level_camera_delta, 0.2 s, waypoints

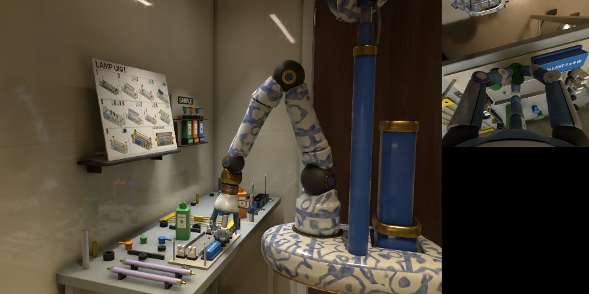R 7 395 1119, -14 99 -8, -88 -16 -45, 15, tips 0 -13 146, 15 9 145, -14 9 146. Base. Camera 430, 0 8 100, 100 0 0

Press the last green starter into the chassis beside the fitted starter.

R500498500500500500501t500499499i501500500m499500500 B500500500
